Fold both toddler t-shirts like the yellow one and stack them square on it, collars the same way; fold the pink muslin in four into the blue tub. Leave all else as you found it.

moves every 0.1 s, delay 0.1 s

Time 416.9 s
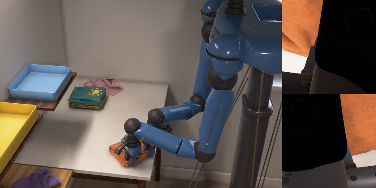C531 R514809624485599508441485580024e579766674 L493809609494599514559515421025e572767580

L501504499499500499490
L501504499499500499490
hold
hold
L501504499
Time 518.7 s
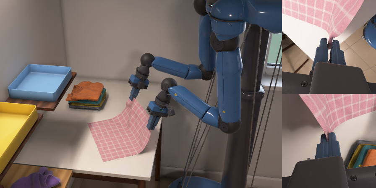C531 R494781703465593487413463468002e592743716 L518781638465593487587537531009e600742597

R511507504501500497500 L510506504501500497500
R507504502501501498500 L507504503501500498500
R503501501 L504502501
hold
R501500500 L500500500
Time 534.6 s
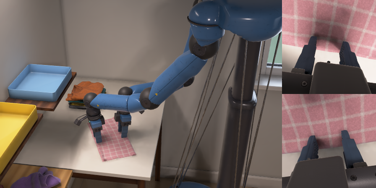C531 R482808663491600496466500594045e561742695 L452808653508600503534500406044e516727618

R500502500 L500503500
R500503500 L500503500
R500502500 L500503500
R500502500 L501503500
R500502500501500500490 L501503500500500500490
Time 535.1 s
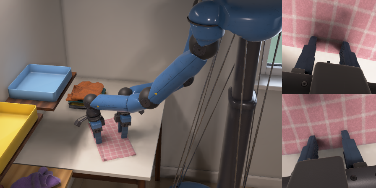C531 R482810663491600496466500594045e561742695 L452810653508600503534500406044e516726619

R500502500501500499490 L501503500500500500490
R500503500500500499490 L501503500500500500490
hold
L501503500500500499503
hold
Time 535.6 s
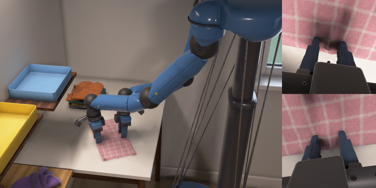C531 R482810663492600497466500594035e560741695 L452810653507600503534500406037e516726619

R500503500500500500492 L501503500500500500490
L501503499500500500490
R500502500 L501503499500500499490
hold
hold
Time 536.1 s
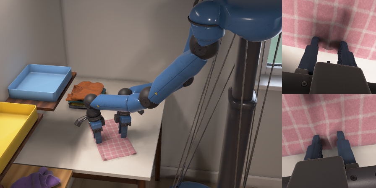C531 R482810663492600497466500594027e560741695 L452810653508600503534500406034e516726619

R500503500500500500503
R500503500500500500493 L501503500500500500492
hold
R500503500500500500490
hold
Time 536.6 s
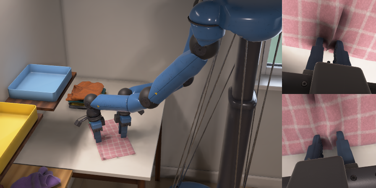C531 R482810663492600497466500594021e560741695 L452810653508600503534500406020e516726619

L501503499500500499503
R500502501
R500503501500500500492 L501503499500500500493
hold
L501504500500500500490
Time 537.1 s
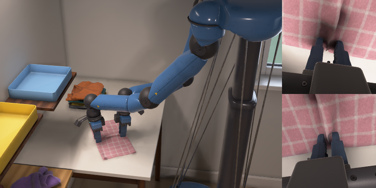C531 R482810663492600497466500594013e560741695 L452810653507600503534500406023e516726619

L501503500500500499490
hold
L500504499
R500502500500500500495 L500504499500500500495
hold
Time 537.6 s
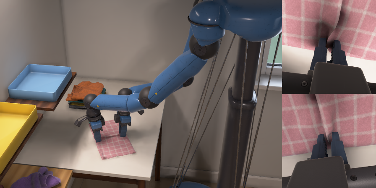C531 R482810663491600497466500594013e560741695 L452810653508600503534500406013e515726619

R500503500500500500495 L501503500500500500495
hold
hold
L500504499
L500504499500500499495
hold
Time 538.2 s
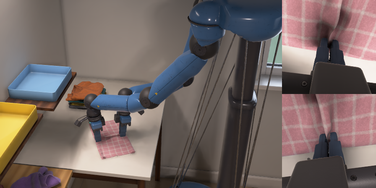C531 R482810663491600497466500594007e560741695 L452810653508600503534500406007e516726619

hold
hold
hold
L501503500
hold
L500504499
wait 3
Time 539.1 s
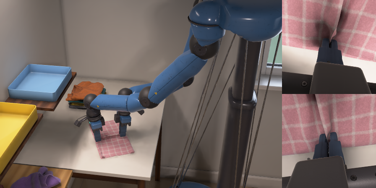C531 R482810663491600497466500594007e560741695 L452810653508600503534500406003e515726619

hold
hold
hold
hold
hold
hold
hold
R500504500
hold
R501503500
hold
hold
hold
hold
hold
hold
hold
hold
R500504501
hold
R501503500
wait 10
R500504501
hold
R500503500
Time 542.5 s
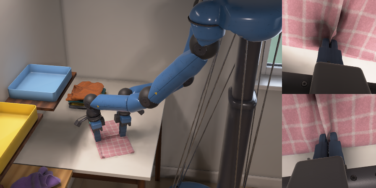C531 R482810663491600497466500594007e560741695 L452810653508600503534500406002e515726619

hold
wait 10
R500500501 L500501499
R501496501 L500497499
R500491500500500499495 L499492499
R500487500 L499487499
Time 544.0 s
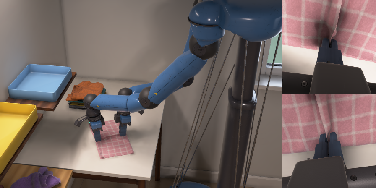C531 R482809663492600497466500594006e561742695 L452809653508600503534500406002e516726619

R500483500501500500500 L500483499502500501500
R501481500503500501500 L500481499503499501500
R500478500505500502500 L500478499504499501500
R500475500505500502500 L500475500505499502500
R500473500505500502500 L501474500505499502500
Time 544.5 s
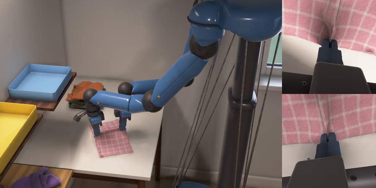C531 R482799664490600501466496594002e561742694 L451799652507600507534504406002e520729616

R500473500506500502500 L501473499506498502500
R499473501507498502500 L500473499507497502500
R498474502509497503500 L500474499509495503500
R497474502510496504500 L499474498510494504500
R496473502510496504500 L499474497510494504500
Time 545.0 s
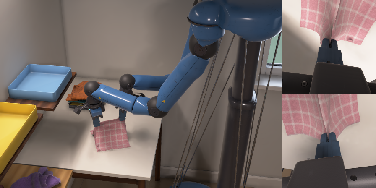C531 R481783664484598515464480591002e560741692 L451783652499598522540521411002e527734610

R496474502510496504500 L498474496509494504500
R496476502509495504500 L498476496509494504500
R494478502509493505500 L497478496509492504500
R492478502509492506500 L497479495508490505500
R492479502508491506500 L497479494508489506500
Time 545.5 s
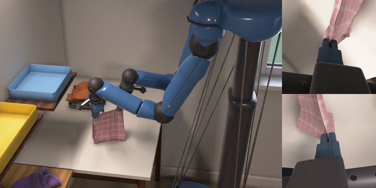C531 R479770665475592528458463583002e558740689 L450771650489592537548537420002e531737606

R491480502508491505500 L497480493508489506500
R489481503508491505500 L497481492508489505500
R488482502508491506500 L496482492508489505500
R490486502507492505500 L496486493507491505500
R493490502505494503500 L497490495505494504500
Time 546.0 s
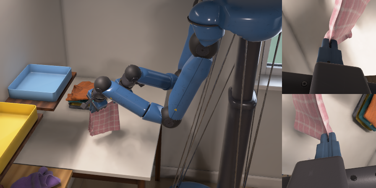C531 R473759666460584536450446568002e558740687 L448760645470584546558554439002e538740602

R496494501502497502500 L499495497502497502500
hold
hold
hold
hold
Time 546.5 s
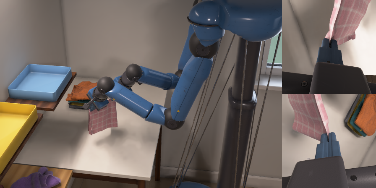C531 R471756667455581537448442563002e558740687 L448757644465581547559559445002e541740601

hold
L500500500
L499500500
R500500500
hold
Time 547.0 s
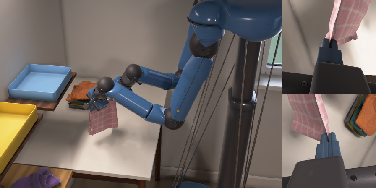C531 R471756667455581537448442563002e558740687 L448757644465581547559558444002e540740601

L500500500500499500500
hold
hold
hold
hold
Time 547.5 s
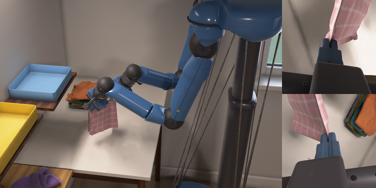C531 R471756667455581537448442563002e558740687 L447757644464581547560558445002e540740601

hold
hold
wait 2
R498493500502498502500 L500493498501498501500
R494486500503496503500 L498485496503496503500
R491479499503494504500 L497478495504493504500
